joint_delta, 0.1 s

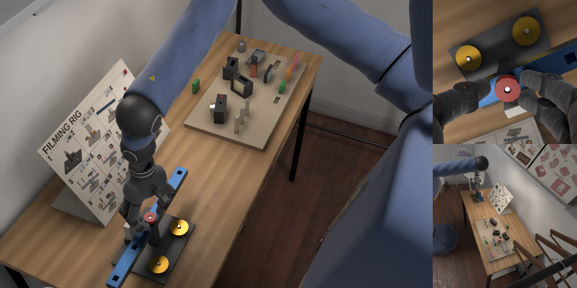R joints 106 3 -109 110 -68 9 117, 586 165 145, 0 0 -100, 19 98 0, 34, tips 0 -28 176, 15 27 178, -15 28 178. Torso joints 714. Base. Camera 21 590 1156, 43 -52 -73, -77 -64 0

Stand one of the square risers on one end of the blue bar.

R500500500500500500500502t500499501i500501501m500500500 B500500500
